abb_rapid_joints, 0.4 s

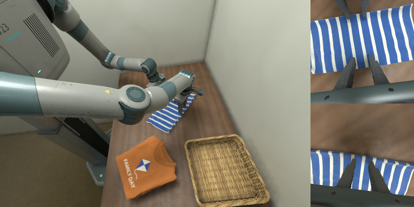R joints 61 -8 -96 45 -109 69 91, 618 107 44, -3 2 -100, -54 -84 0, 35. L joints 5 21 -25 109 23 -85 -3, 502 183 44, 26 -17 -95, -54 -84 0, 37. Torso joints 907. Base. Camera 571 -399 764, -14 60 -79, 99 7 -12
T_ROB_R: MoveAbsJ [60.7,-7.8,-95.7,45.5,-108.5,69.2,90.7], vmax, fine, tool0;
T_ROB_R: g_MoveTo 34.9;
T_ROB_L: MoveAbsJ [4.9,21.2,-24.7,109.1,22.6,-85.2,-2.8], vmax, fine, tool0;
T_ROB_L: g_MoveTo 37.0;
Set_torso [907.2];
Set_base [0.0,0.0,0.0];

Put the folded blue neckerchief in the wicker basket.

T_ROB_R: MoveAbsJ [59.2,-10.1,-96.3,40.4,-108.8,67.0,85.7], vmax, fine, tool0;
T_ROB_L: MoveAbsJ [4.0,19.4,-24.8,106.6,19.7,-83.1,-0.5], vmax, fine, tool0;
Set_base [-0.2,0.0,0.0];
